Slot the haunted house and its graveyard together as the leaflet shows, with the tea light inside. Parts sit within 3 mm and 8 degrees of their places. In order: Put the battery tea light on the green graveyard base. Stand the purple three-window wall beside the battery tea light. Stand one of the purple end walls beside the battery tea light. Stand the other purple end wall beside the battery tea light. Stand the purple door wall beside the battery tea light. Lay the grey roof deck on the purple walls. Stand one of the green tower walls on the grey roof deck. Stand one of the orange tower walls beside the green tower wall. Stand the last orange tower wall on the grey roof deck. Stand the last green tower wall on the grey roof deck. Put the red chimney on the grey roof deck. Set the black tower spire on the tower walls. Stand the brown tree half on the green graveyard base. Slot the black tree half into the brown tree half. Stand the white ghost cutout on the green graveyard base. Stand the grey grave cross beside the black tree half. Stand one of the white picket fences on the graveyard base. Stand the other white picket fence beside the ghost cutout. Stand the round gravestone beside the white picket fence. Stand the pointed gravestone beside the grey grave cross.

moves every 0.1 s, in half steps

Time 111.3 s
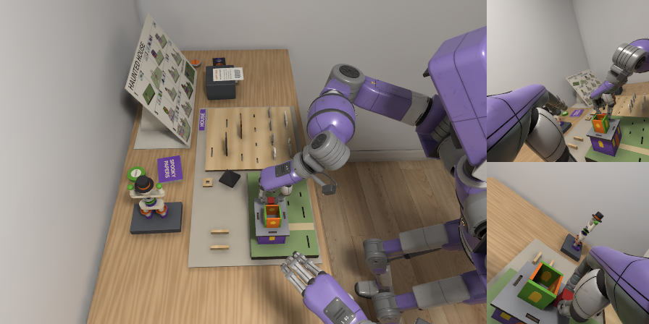C552 R519693369493600501400493500003t515534624i516559626m507545562r490543556e571655440 L536666307490582557568547444096t515512623i521394624m504394625r487393622e620666241

hold
R500502500
Rt502511497r500501500
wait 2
Rt501506498i501494498
Rt499500500i500500501r500499500
Rt500499500i500501500
Rt500498500i500501500
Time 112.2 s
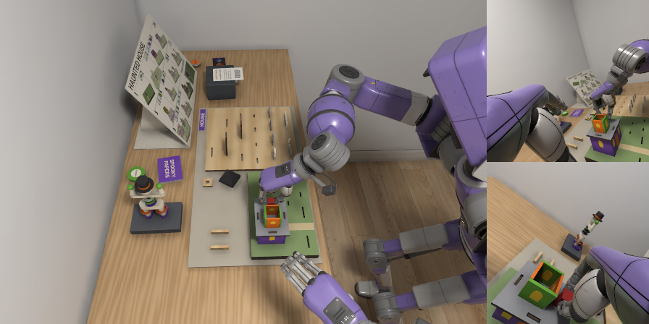C552 R519694369493600501400493500005t515533624i516561626m507545562r490543556e571656440 L536666307490582557568547444096t515512623i521394624m504394625r487393622e620666241

Rt500498500i500502499
Rt500497500i499503500
Rt500494500i499507500m500499504r500499504
Rt500495500r500499505
Rm500499508r500500506
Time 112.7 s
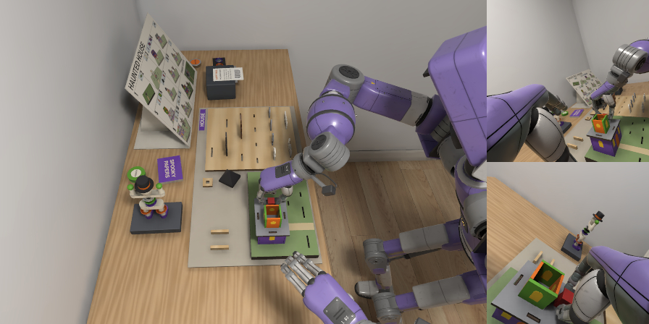C552 R519694369493600501400493500012t515528624i515566626m507544565r490542558e571656440 L536666307490582557568547444096t515512623i521394624m504394625r487393622e620666241

Rm500500505r500499506
Rm500501504r500499505
Rm500500502
R499488502m499500502
R498466504498502499500m499500502r500500501
